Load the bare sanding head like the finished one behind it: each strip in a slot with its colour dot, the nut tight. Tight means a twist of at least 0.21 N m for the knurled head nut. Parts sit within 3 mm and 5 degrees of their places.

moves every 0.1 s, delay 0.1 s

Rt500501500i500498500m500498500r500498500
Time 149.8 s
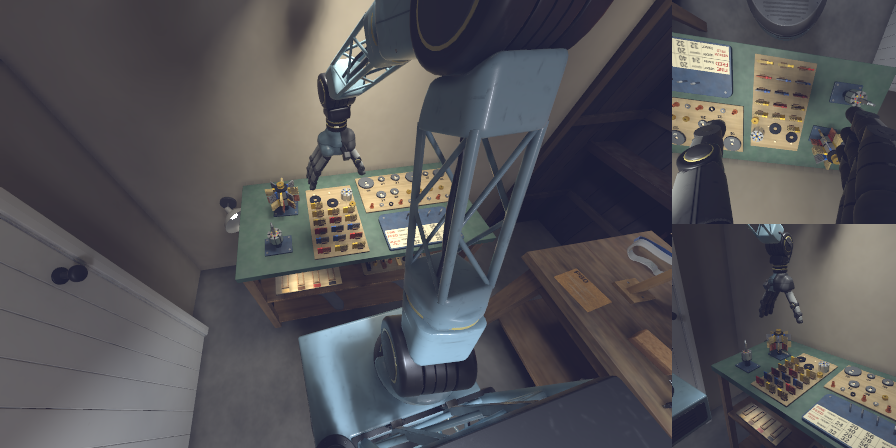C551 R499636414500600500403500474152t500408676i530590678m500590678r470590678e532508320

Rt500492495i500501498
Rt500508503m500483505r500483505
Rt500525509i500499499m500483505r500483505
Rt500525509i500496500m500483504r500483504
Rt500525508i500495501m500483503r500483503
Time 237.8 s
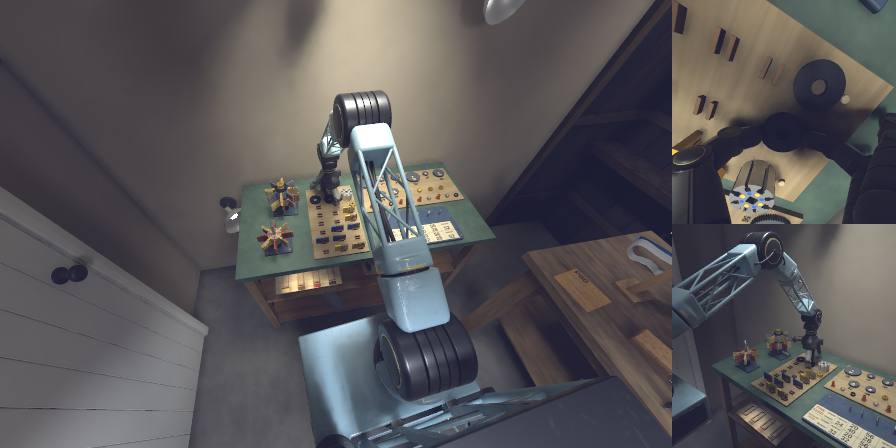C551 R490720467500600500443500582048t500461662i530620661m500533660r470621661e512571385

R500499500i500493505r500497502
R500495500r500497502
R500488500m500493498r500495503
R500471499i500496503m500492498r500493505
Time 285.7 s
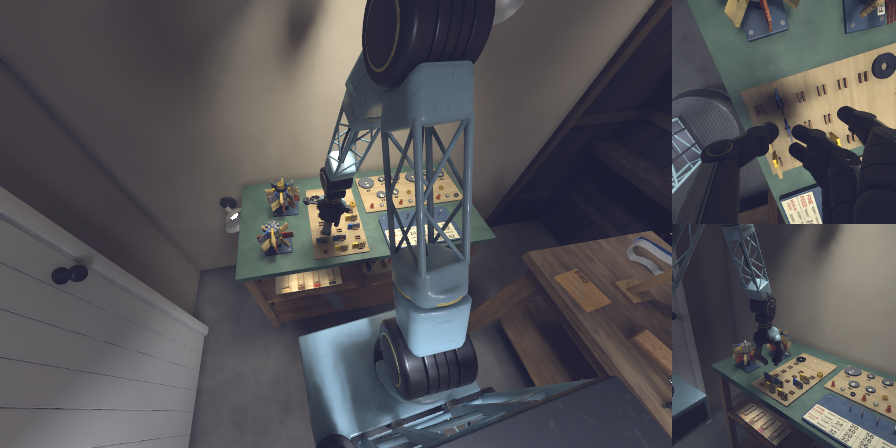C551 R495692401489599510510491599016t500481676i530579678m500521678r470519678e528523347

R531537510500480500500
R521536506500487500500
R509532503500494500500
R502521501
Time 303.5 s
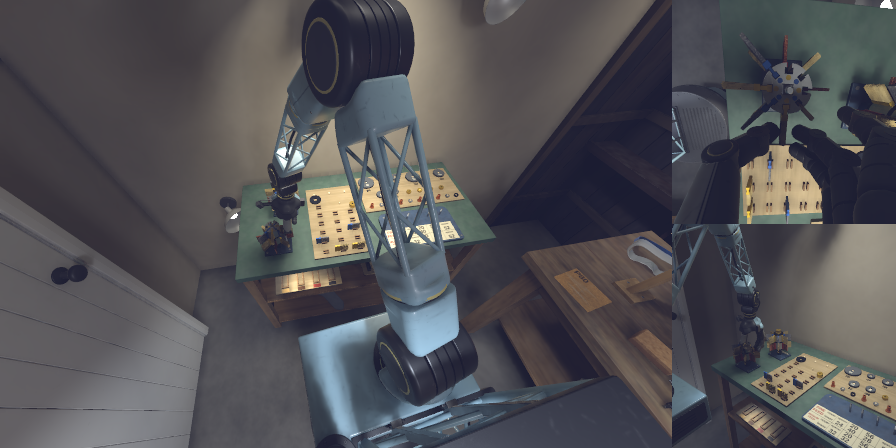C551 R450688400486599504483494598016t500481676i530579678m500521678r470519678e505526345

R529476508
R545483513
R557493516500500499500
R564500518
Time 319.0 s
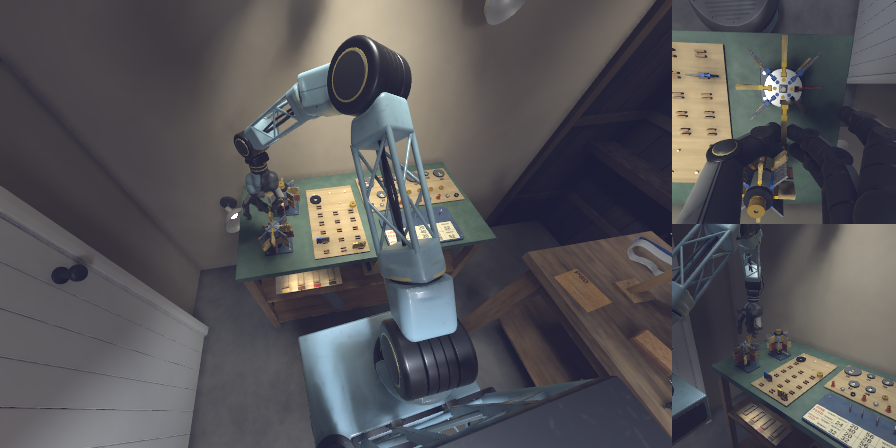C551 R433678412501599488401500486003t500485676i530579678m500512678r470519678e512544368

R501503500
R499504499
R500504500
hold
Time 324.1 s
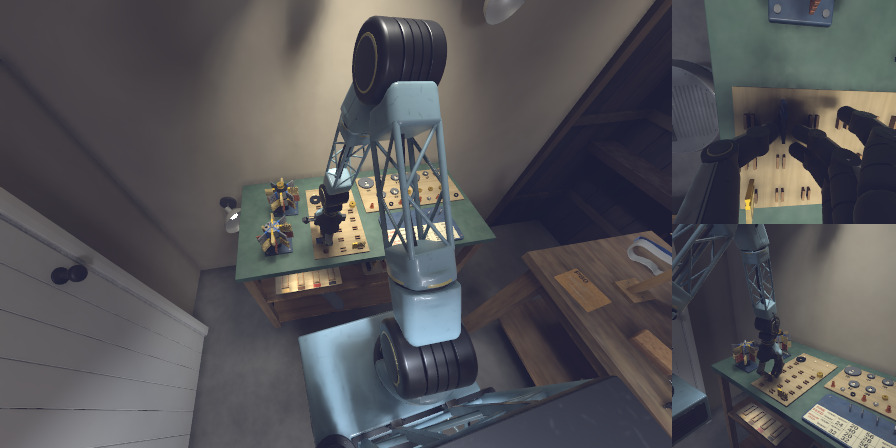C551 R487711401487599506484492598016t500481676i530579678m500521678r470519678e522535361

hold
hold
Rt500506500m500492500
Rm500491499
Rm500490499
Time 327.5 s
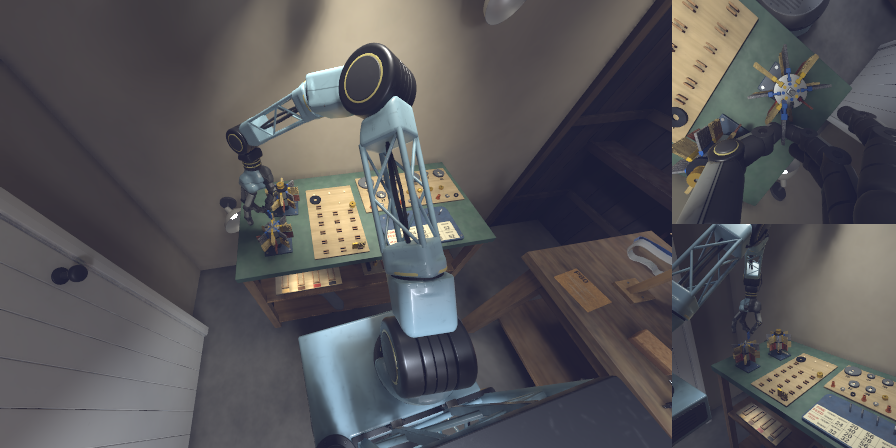C551 R426674408503599486436491424000t500487677i530579678m500509677r470519678e515550373

R491508494500491500500
R498505498
hold
R501501500
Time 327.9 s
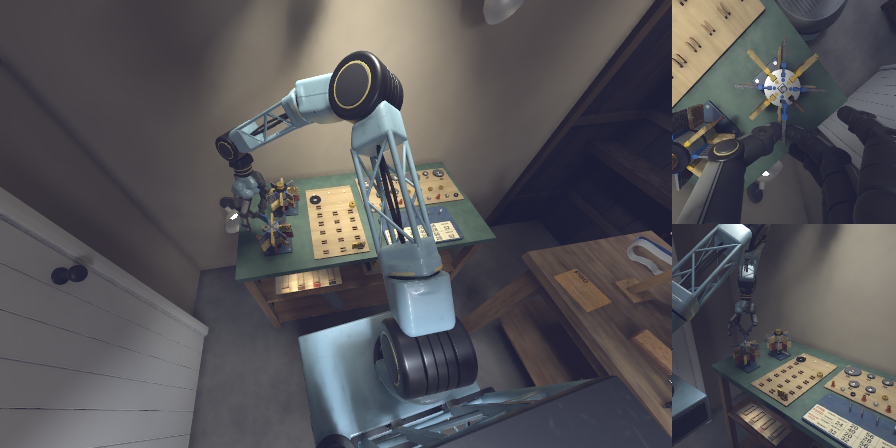C551 R423676406504599486442491419000t500487677i530579678m500509677r470519678e513552374

hold
hold
hold
R499501500501500499500
R499502500503500498500
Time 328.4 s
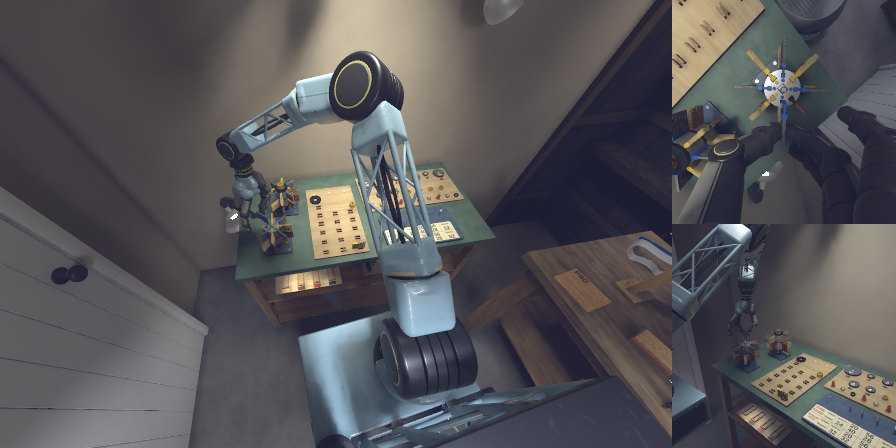C551 R423677406504599486442491419000t500487677i530579678m500509677r470519678e513552374

hold
R499501499
R500501500
R500503500
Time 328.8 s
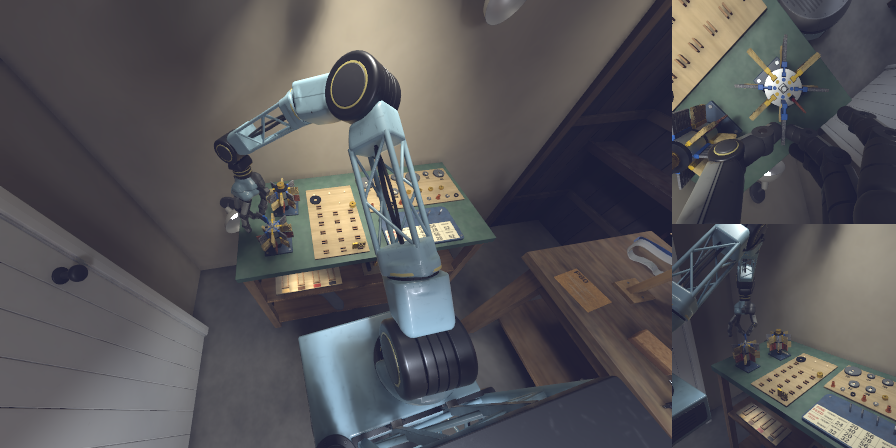C551 R423677406506599489442494419000t500487677i530579678m500509677r470519678e511552373

R500504500e501504503
R500504500e500504503
R500503500e500503502
hold
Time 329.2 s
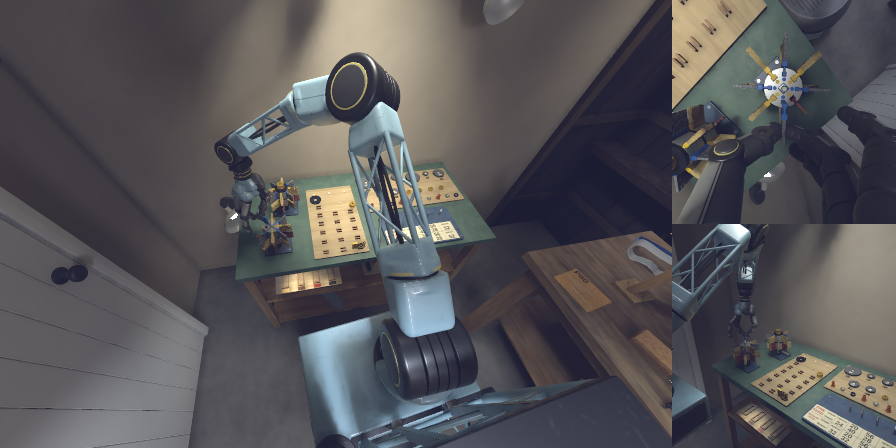C551 R423679406506599489442494419000t500487677i530579678m500509677r470519678e511553374

R500500500
hold
hold
hold
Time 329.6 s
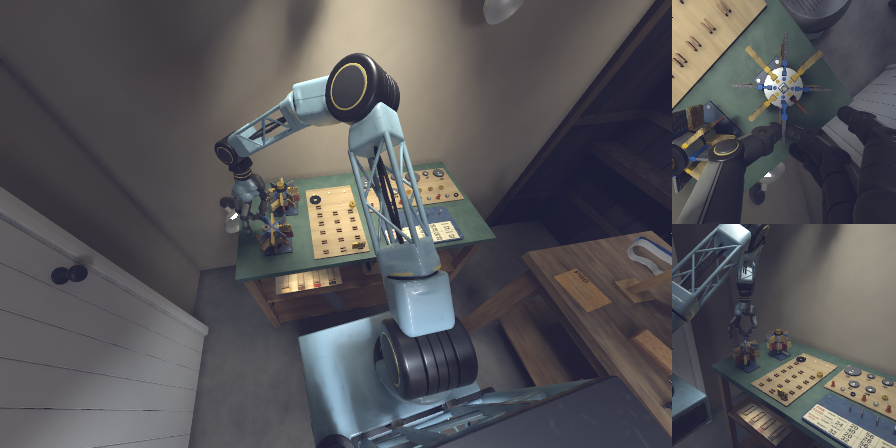C551 R423679406506599489442494419000t500487677i530579678m500509677r470519678e511553374

R500504500500501500500
R500508500
R500512500
R500514500
R501514500
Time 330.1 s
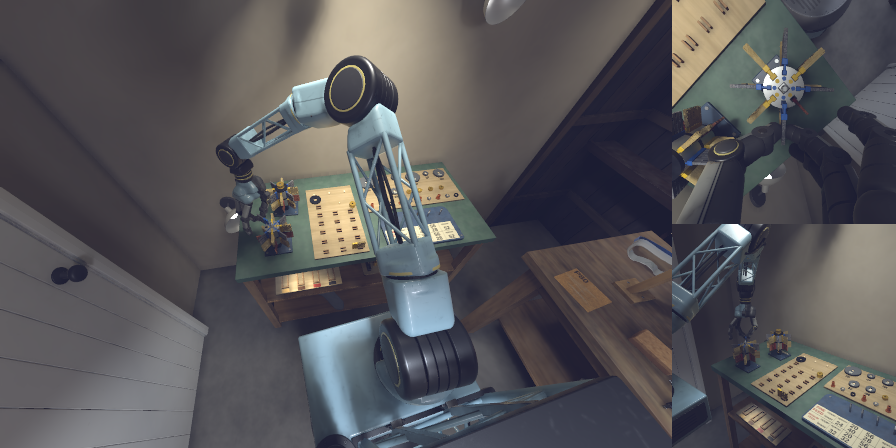C551 R423683406506599489441494420000t500487677i530579678m500509677r470519678e510555376

R501513500
R500509500
R500506500
hold
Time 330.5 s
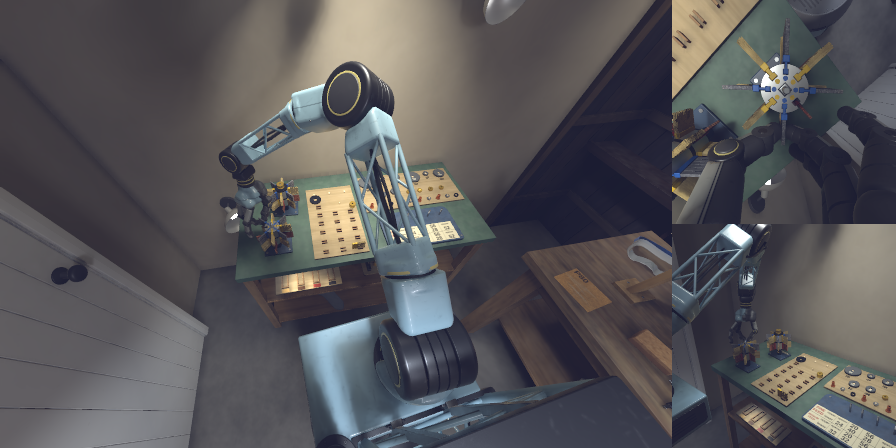C551 R423688406506599489441494419000t500487677i530579678m500509677r470519678e509557377

hold
hold
Rt500490500m500507499
Rt500488499
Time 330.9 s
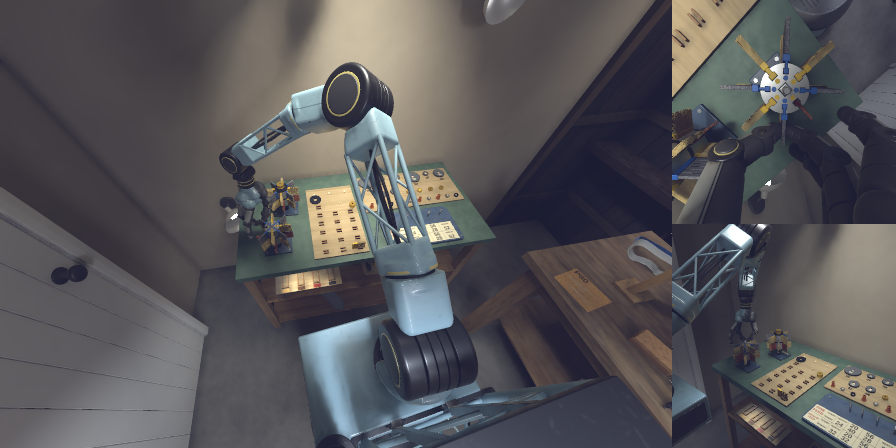C551 R423688406506599489441494419000t500487677i530579678m500509677r470519678e509557377

Rt500490498m500507499
Rt500494499m500509501
Rt500501500m500506501
Rt500504501m500504501
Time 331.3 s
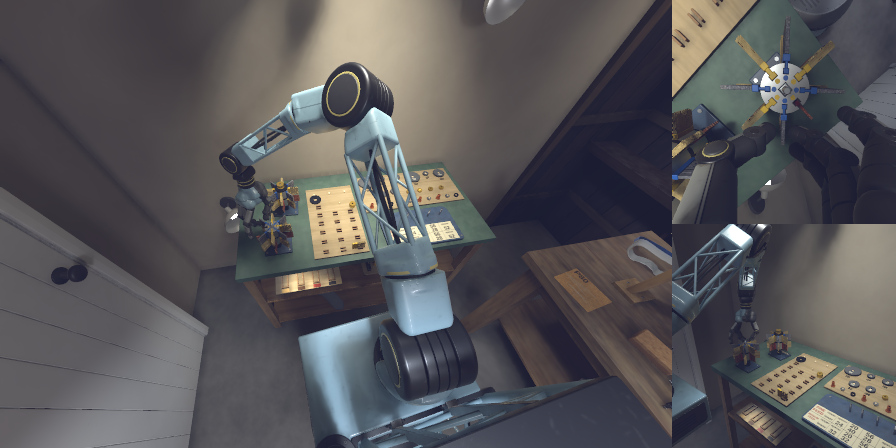C551 R423688406506599489441494419019t500476675i530579678m500518677r470519678e509557377

Rm500501501
hold
Rt500502500
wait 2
R500494500
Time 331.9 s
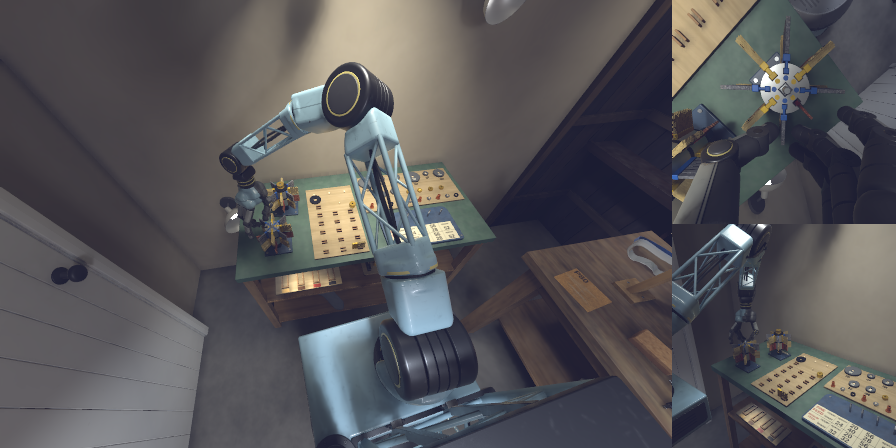C551 R423688406506599489441494419016t500481676i530579678m500521678r470519678e509557377

R501487500500501499500
R508475499500505500500
R517468498499510500500
R534472497499521500500
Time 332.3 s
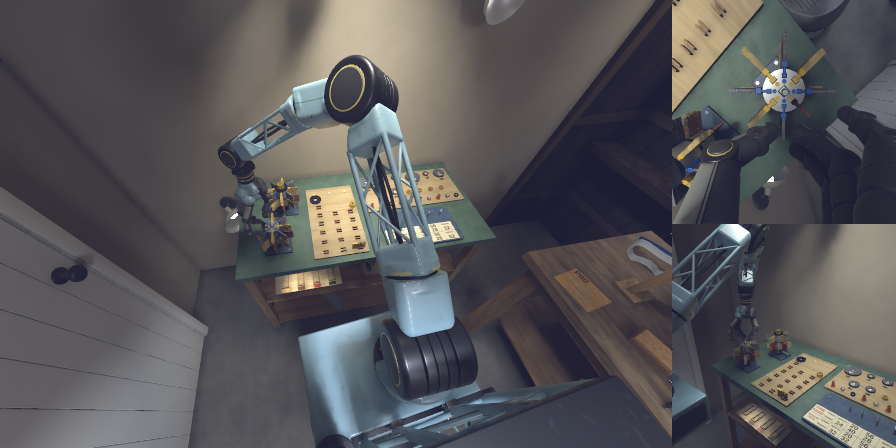C551 R427679406505599488435495424016t500481676i530579678m500521678r470519678e514551373

R548484494499531500500
R558494493499538500500e540466478
R563498493499540501500e540468476
R564500493499541501500e537468473
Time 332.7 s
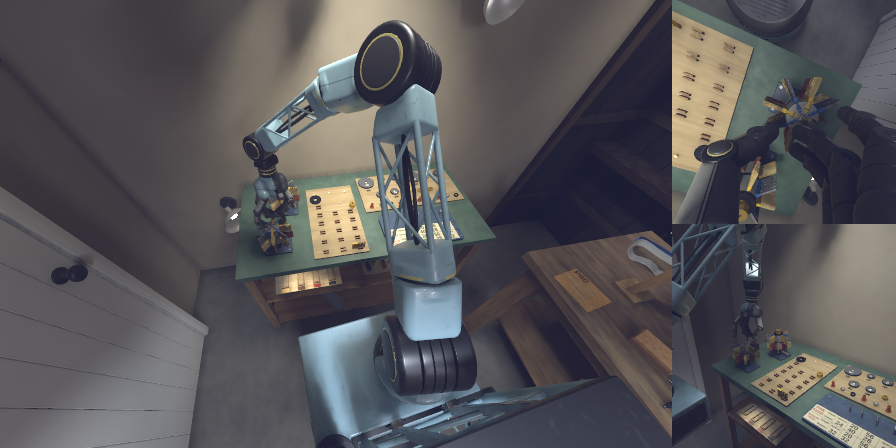C551 R449675403498599487406494466016t500481676i530579678m500521678r470519678e529536364

R564500493499541500500e532470470
R563499492499541500500e528472468
R564500492500541500500e525474467
R564503493500540500500e521477469
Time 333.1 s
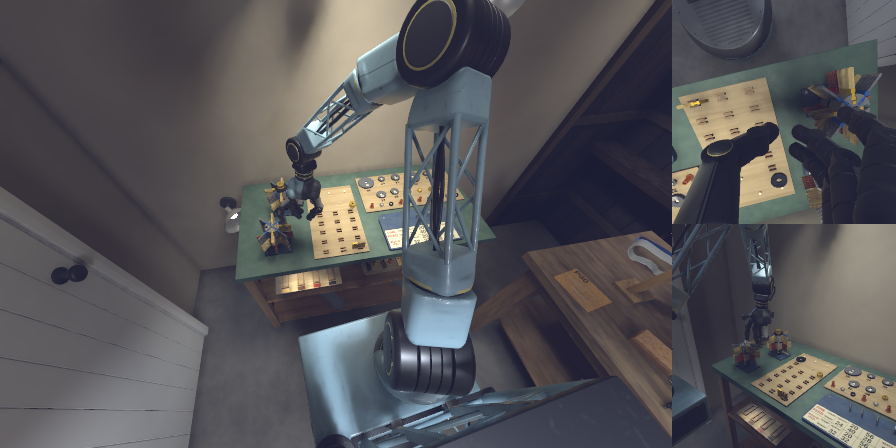C551 R472675400491599490402493518016t500481676i530579678m500521678r470519678e539527354

R564508492500540500500e518482473
R563518492500541500500e514489482
R563529492500541500500e511496493
R562539493500540500500e509504505
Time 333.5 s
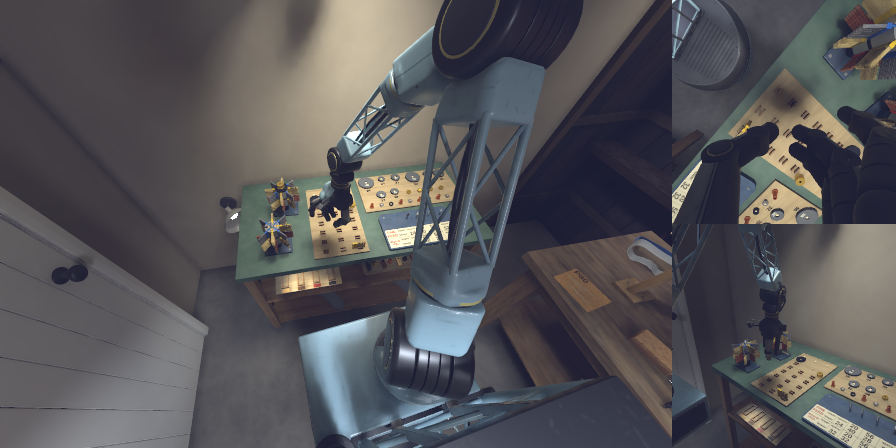C551 R502682397486599498435492576016t500481676i530579678m500521678r470519678e548519342

R560546492500539500500e508511515
R552548493500533500500
R541547494501526499500
R524541497501515499500
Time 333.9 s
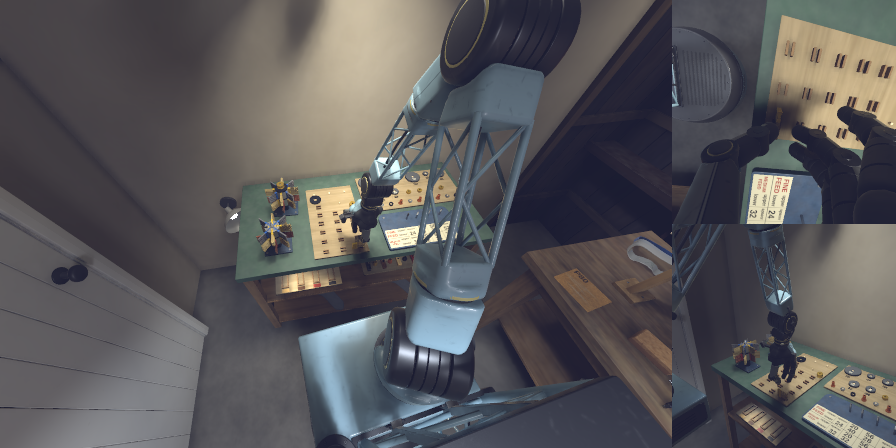C551 R524702394486599505479492597016t500481676i530579678m500521678r470519678e552526351

R509532499500506499500
R502520500500501499500
R499510500
R499503500
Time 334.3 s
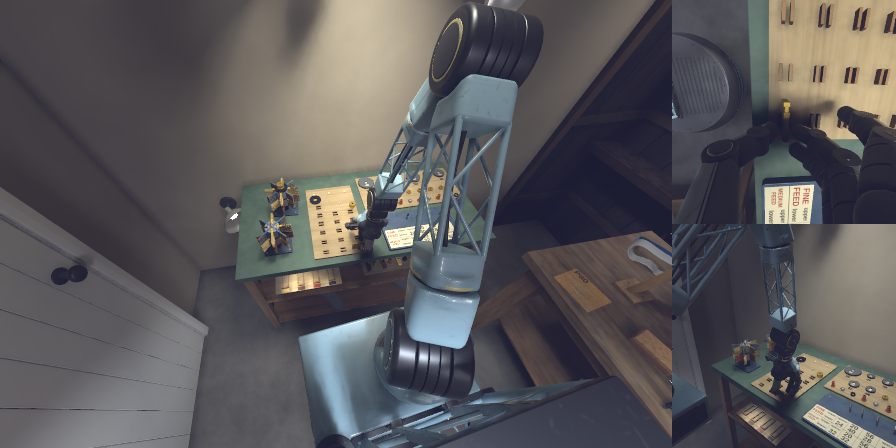C551 R527711394487599506485492599016t500481676i530579678m500521678r470519678e552532359

R500501500
hold
hold
Rt500506500m500493501
Rm500491500
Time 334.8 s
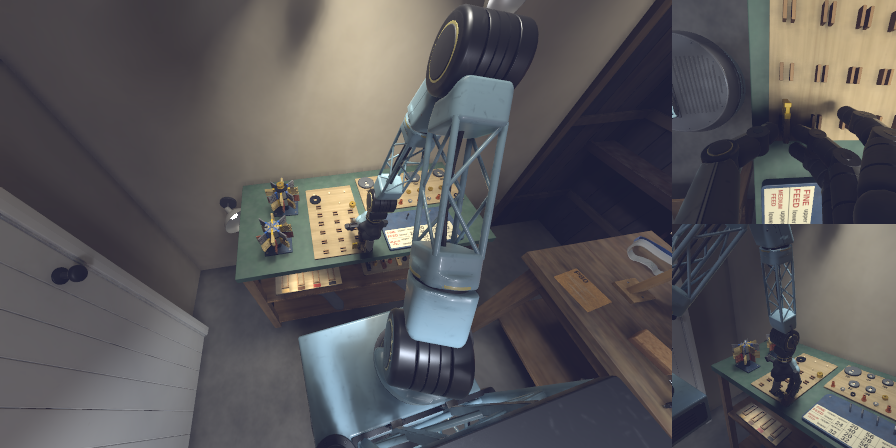C551 R527711394487599506484492598016t500481676i530579678m500521678r470519678e552532359

Rm500490499
Rm500492498
Rt500504499m500489496
Rt500505499m500487495
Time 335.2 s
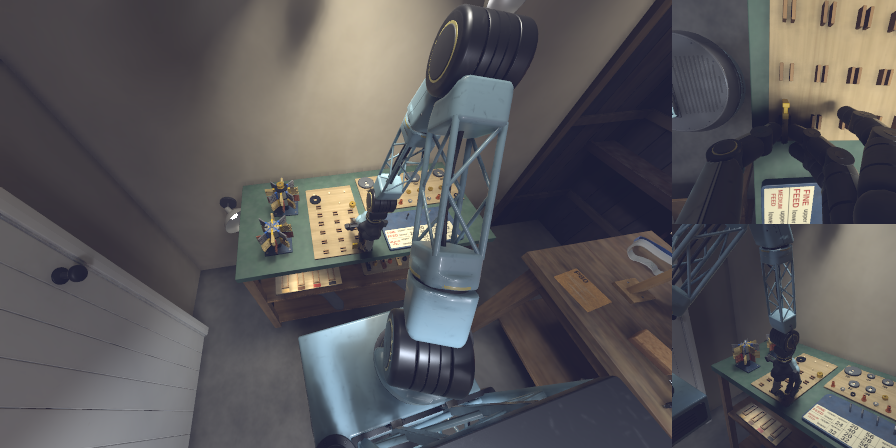C551 R527711394487599506484492598005t500485676i530579678m500513678r470519678e552532359

Rt500508498m500486494
Rt500510497m500485494
Rt500511496
Rt500512495
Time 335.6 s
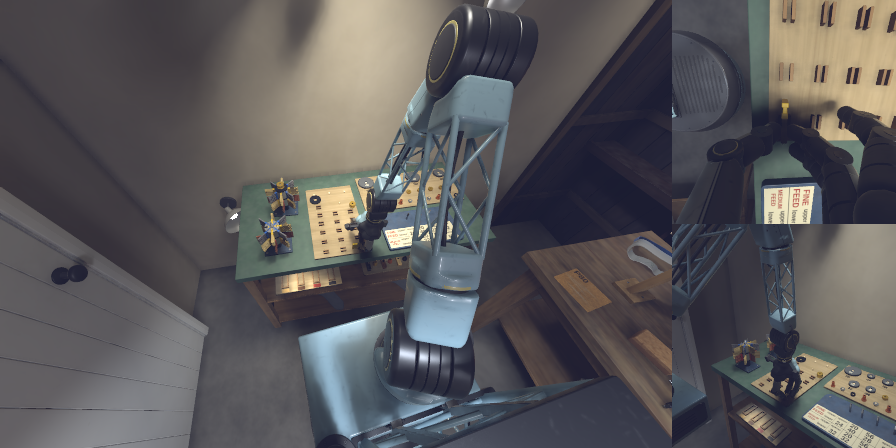C551 R527711394487599506484492598003t500486677i530579678m500512678r470519678e552532359

hold
hold
R500494500
R499486500
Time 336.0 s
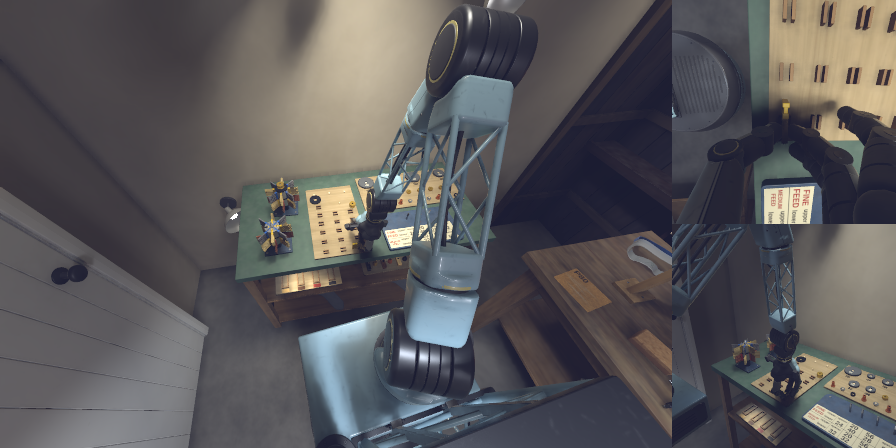C551 R527711394487599506484492598003t500487676i530579678m500513678r470519678e552532359

R495469500500496500500
R488455500500490500500
R473445501500477500500
R457442501500463500500
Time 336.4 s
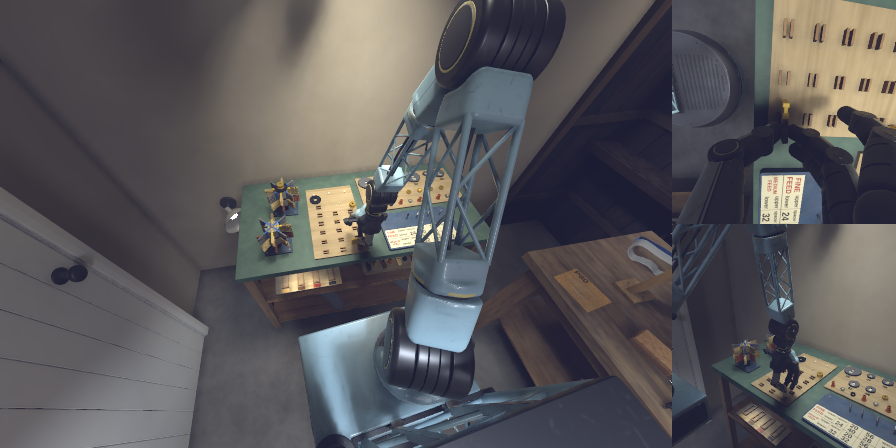C551 R523697394487599505474491596002t500487676i530579678m500513678r470519678e551521345

R445441502500453500500
R439442502499448500500
R436452503499446500500
R435466503499446500500
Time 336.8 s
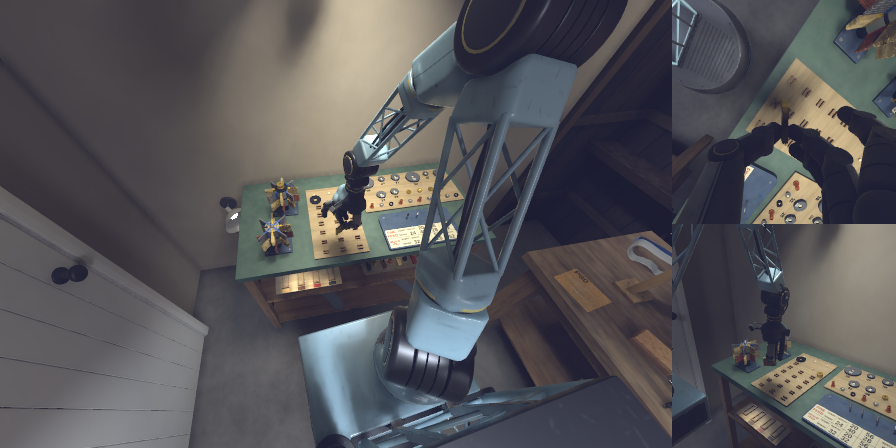C551 R503675394487599497425492566002t500487676i530579678m500513678r470519678e551516336

R435482503499446501500
R435494502499446501500
R435500502500446501500
R435501502500446501500
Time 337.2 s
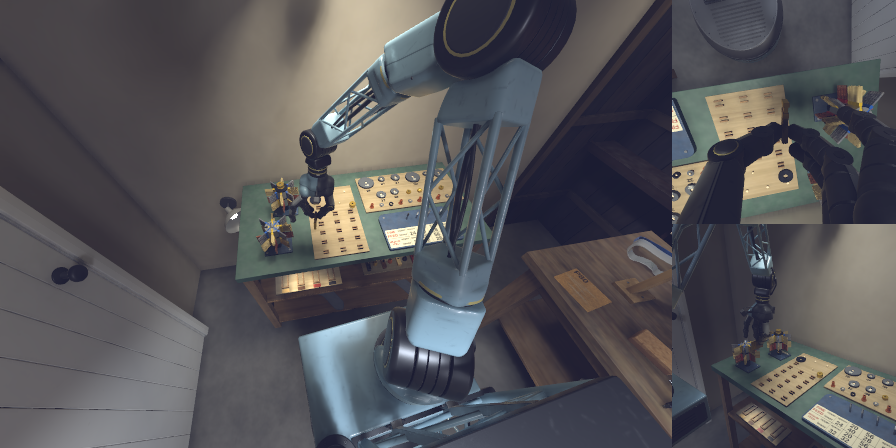C551 R477666395493599488401492493002t500487676i530579678m500513678r470519678e546521345

R435500501500447501500
R436500501500447501500
R436500500501447500500
R437501500501448500500e461537530
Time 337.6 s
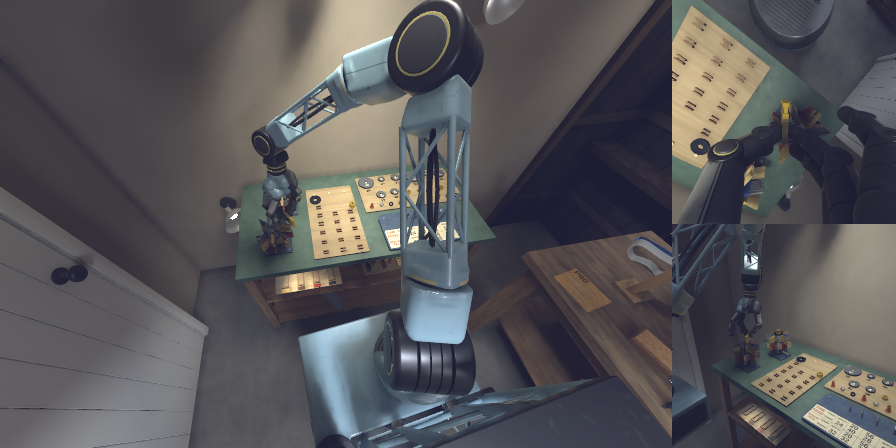C551 R450666396503599485435491425002t500487676i530579678m500513678r470519678e535535362

R441504500500451501500
R449510501500457501500
R465518500501470501500
R480524499501483500500
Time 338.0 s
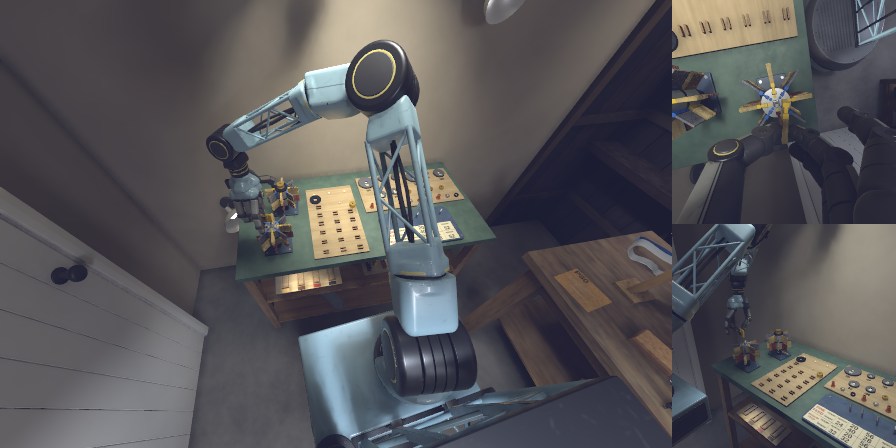C551 R423668396512599491506490401002t500487676i530579678m500513678r470519678e515553375

R494520500
R499512500
hold
R501502500500500501500
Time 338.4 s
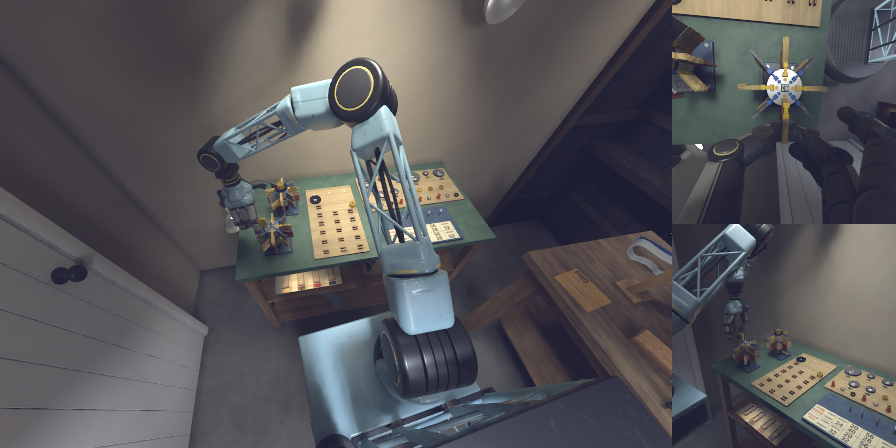C551 R420676396513599493515491402002t500487676i530579678m500513678r470519678e512556377

hold
hold
hold
R499500498502500500500
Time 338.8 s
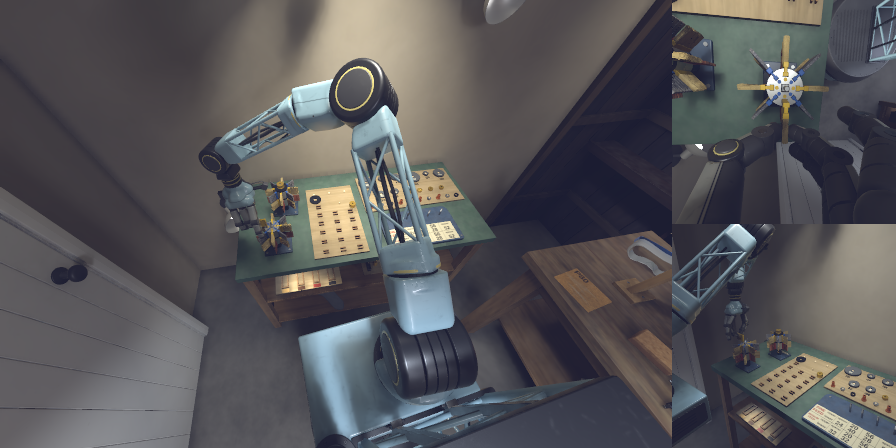C551 R421676396512599492515491402002t500487676i530579678m500513678r470519678e513556377

R499502497503501501500
hold
R500502500501500500500
R500503501
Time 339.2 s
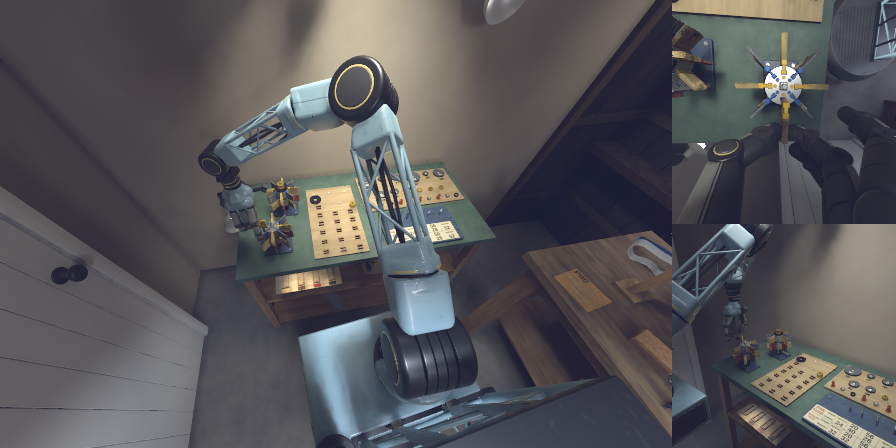C551 R420677396512599495514494401002t500487676i530579678m500513678r470519678e512555376

R500503500
R501503500
R501504500
hold
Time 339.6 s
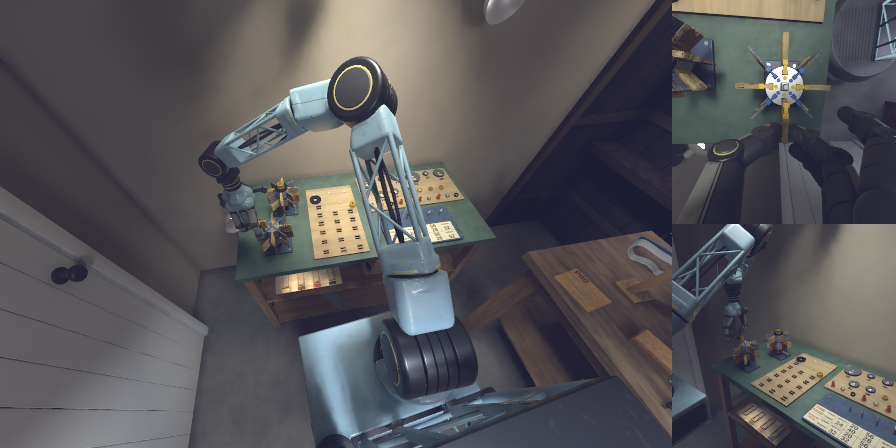C551 R420678396512599495515494401002t500487676i530579678m500513678r470519678e512556376

hold
R500500500
R500500500
hold
hold
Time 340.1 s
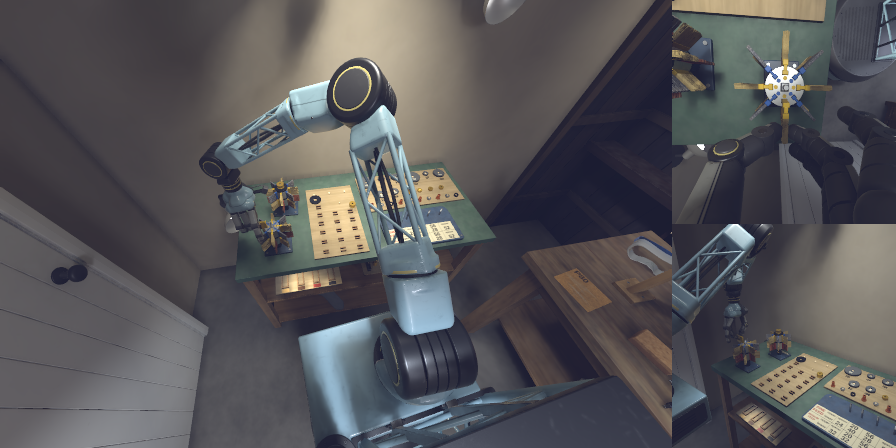C551 R420679396512599495515494401002t500487676i530579678m500513678r470519678e512556376

R500503500
R500508500
R500513500
R500515500
